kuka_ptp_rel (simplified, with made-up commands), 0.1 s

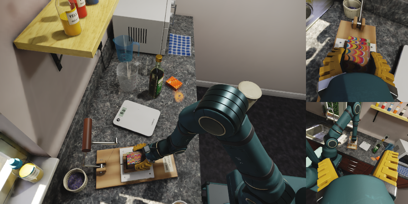R joints -13 -7 -7 109 51 90 57, 347 -85 1442, -21 93 -31, 87 32 38, 87. L joints 48 21 -14 137 48 -53 172, 180 606 991, -20 77 -61, 97 25 1, 51. Torso joints 183. Camera -76 570 1773, 59 0 -81, 10 -99 7

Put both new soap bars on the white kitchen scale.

R: PTP_REL {A1 0.07, A2 -0.12, A3 -0.10, A4 0.06, A5 -0.01, A6 0.16, A7 -0.09}
L: PTP_REL {A1 -0.69, A2 -2.24, A3 -0.15, A4 0.58, A5 1.33, A6 0.64, A7 -1.95}
L: GRIP(38.3)
